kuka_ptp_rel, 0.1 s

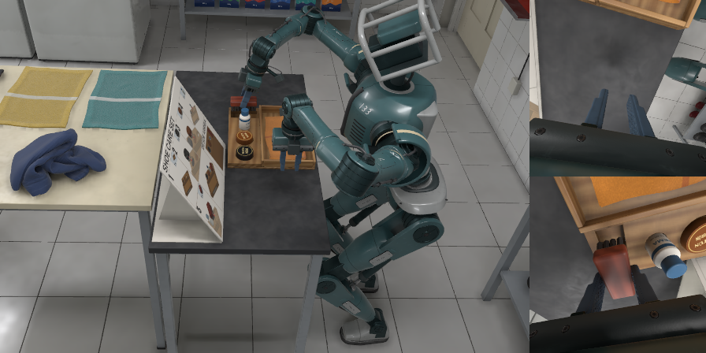R joints 105 54 -95 114 87 -84 59, 469 -218 79, 29 2 -96, -2 100 1, 39. L joints 132 48 -110 126 -61 85 -17, 333 167 126, 0 0 -100, -100 -3 0, 30. Torso joints 255. Base. Camera 480 1352 1162, -5 -74 -67, -100 2 6

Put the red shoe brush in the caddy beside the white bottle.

R: PTP_REL {A1 -0.25, A2 0.08, A3 -0.15, A4 0.31, A5 -0.41, A6 0.18, A7 0.48}
R: GRIP(36.4)
